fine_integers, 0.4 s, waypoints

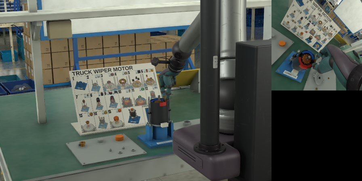R 563 -15 187, 4 -1 -100, 100 0 4, 6, tips 16 31 124, 16 59 125, 6 45 63, -10 42 56, -22 42 51. Base. Camera -1074 771 662, 90 -36 -24, -38 -93 -3
56262,-1451,18742,21944,21966,271,615,1557,3092,12380,1581,5948,12515,606,4465,6303,-1043,4222,5593,-2190,4158,5132,0,0,0

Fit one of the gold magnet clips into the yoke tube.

56313,-1402,18617,21944,21964,269,1007,1528,2765,12383,1556,6294,12543,596,4459,6360,-1040,4140,5595,-2123,4079,5157,9,-17,0
